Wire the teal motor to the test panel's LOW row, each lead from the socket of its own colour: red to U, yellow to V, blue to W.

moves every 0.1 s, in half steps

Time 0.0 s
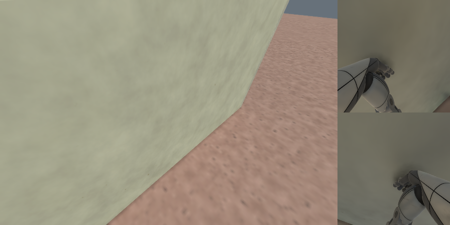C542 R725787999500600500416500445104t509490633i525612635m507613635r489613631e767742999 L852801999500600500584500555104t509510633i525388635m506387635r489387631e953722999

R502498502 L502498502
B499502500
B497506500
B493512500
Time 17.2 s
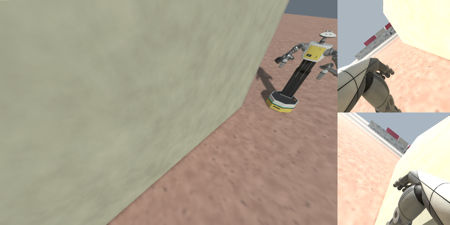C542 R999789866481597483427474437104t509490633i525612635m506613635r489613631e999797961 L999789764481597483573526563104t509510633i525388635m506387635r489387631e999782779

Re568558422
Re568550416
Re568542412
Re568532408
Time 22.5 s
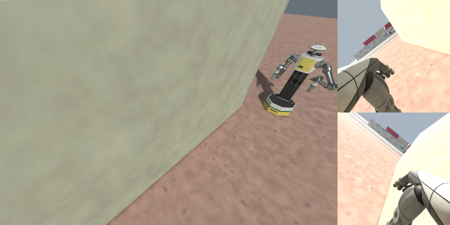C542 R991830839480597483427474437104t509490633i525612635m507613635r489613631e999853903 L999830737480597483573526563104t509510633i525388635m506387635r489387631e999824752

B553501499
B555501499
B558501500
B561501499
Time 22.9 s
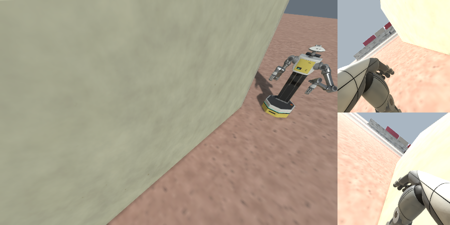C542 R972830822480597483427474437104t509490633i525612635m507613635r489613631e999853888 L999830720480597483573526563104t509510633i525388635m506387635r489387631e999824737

B562501499
B563500499
B565500500
B567501499
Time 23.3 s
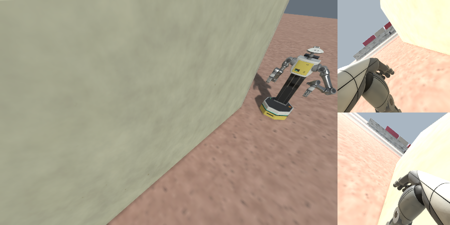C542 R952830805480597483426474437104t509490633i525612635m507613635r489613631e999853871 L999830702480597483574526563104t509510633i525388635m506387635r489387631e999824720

B568501499
B569501499
B570501499
R500498504 B570501499
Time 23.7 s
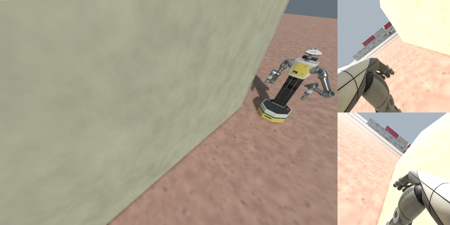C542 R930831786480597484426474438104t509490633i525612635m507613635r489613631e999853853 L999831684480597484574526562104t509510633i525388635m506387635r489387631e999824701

B571501499
B571501499
B572501499
B571501500
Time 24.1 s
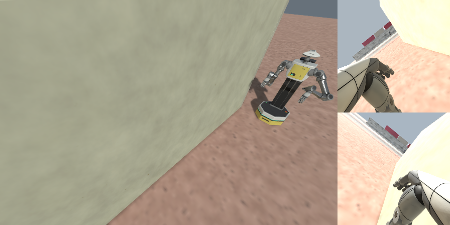C542 R910830770480597484426474438104t509490633i525612635m507613635r489613631e980853834 L997831667480597484574526562104t509510633i525388635m506387635r489387631e999824681

B571501500
B571501499
B570501499
B569501499
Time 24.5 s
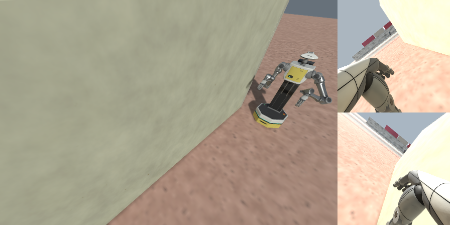C542 R885831749480597484426474438104t509490633i525612635m507613635r489613631e957853815 L972831645480597484574526562104t509510633i525388635m506387635r489387631e999824662

B568501499
B568500499
B566500499
B564501499
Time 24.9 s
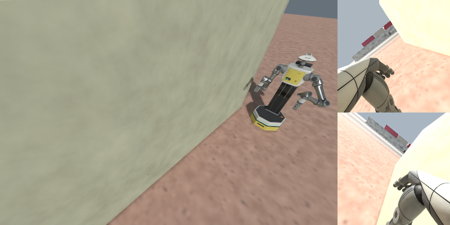C542 R864831731480597484426474438104t509490633i525612635m506613635r489613631e936853797 L950831628480597484574526562104t509510633i525388635m506387635r489387631e999824644

B562501499
B560501500
B558501500
B556501499
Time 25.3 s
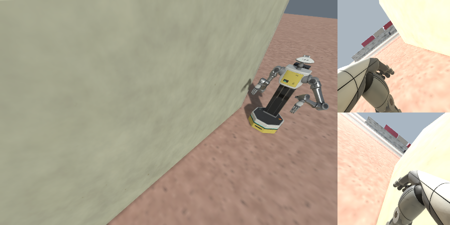C542 R845831715480597484426474438104t509490633i525612635m507613635r489613631e917853780 L932831611480597484574526562104t509510633i525388635m506387635r489387631e999824627

B554500499
B551500499
B548501500
B546501499
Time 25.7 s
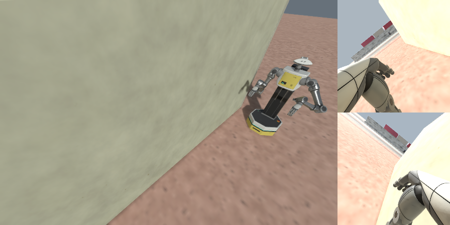C542 R829831702480597484425474438104t509490633i525612635m507613635r489613631e901853767 L915831598480597484575526562104t509510633i525388635m506387635r489387631e999824613

B544501500
B540500499
B537500500
B533500499
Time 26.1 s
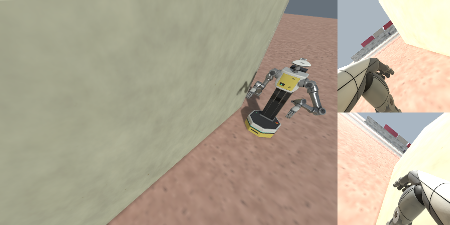C542 R817831692480597484425474439104t509490633i525612635m507613635r489613631e888853756 L903831588480597484575526561104t509510633i525388635m506387635r489387631e999824602

B530501500
B527501500
B524500500
B520500499
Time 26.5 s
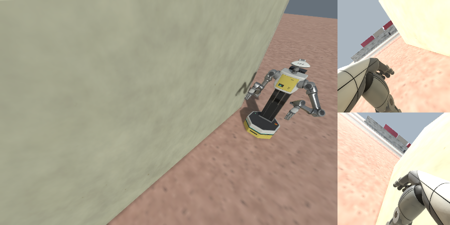C542 R810830685480597484425474439104t509490633i525612635m507613635r489613631e880853748 L895831581480597484575526561104t509510633i525388635m506387635r489387631e999824595

B516500499
B513500500
B509500500
B505500500
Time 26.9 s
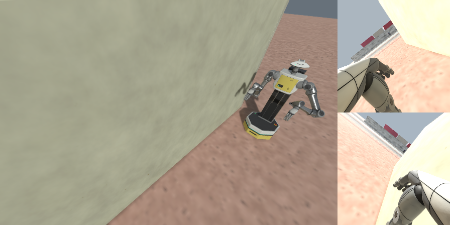C542 R805831682480597484425474439104t509490633i525612635m507613635r489613631e875853745 L891831578480597484575526561104t509510633i525388635m506387635r489387631e999824591

hold
B503500500
B505501500
B509501500
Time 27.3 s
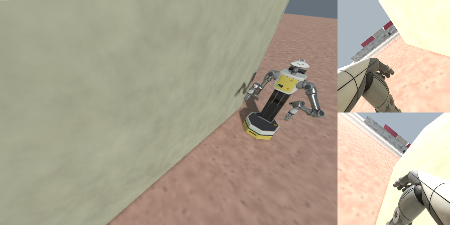C542 R804830681480597484425474439104t509490633i525612635m507613635r489613631e874853744 L890830577480597484575526561104t509510633i525388635m506387635r489387631e999824590

B513500500
B517500500
B520500500
B523500500
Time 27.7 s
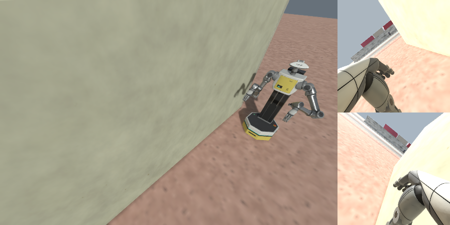C542 R798831676480597484425474439104t509490633i525612635m507613635r489613631e869853740 L884831572480597484575526561104t509510633i525388635m506387635r489387631e994824586

B527500500
B530501500
B534501500
B537500500
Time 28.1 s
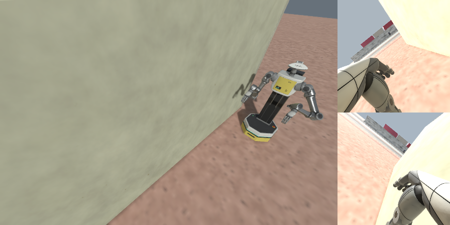C542 R788830668480597484425474439104t509490633i525612635m507613635r489613631e860853732 L874831564480597484575526561104t509510633i525388635m506387635r489387631e985824578

B540500500
B543501500
B545501500
B548501500
